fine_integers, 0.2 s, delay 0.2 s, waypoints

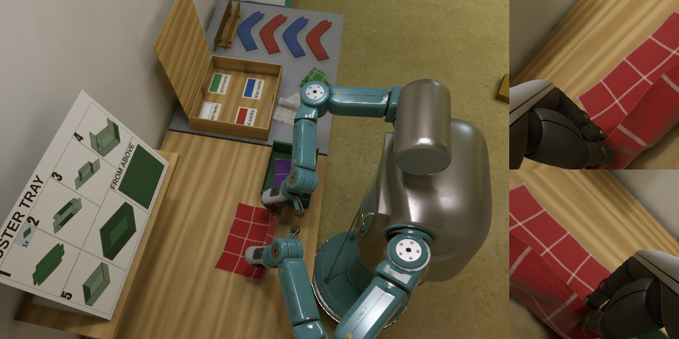R 431 64 87, -18 0 -98, 98 0 -18, 0, tips 13 46 123, 22 50 126, 1 49 127. L 432 255 87, -19 0 -98, -98 0 19, 0, tips 16 -40 125, 21 -49 125, 7 -46 124. Base. Camera 360 612 1256, 13 -50 -85, -97 -25 0
43053,6374,8689,-21277,-21208,1972,0,1320,4587,12281,2226,5031,12569,140,4939,12734,43203,25478,8747,21213,-21290,-2028,0,1600,-4033,12544,2138,-4896,12523,658,-4600,12434,0,0,0

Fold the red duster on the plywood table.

46692,6284,8689,-21218,-21152,2068,0,1855,7032,11041,1883,3051,11640,478,3731,12022,46841,25388,8747,21114,-21188,-2242,0,1832,-7225,11037,1851,-2921,11574,452,-3866,12050,-61,19,-1
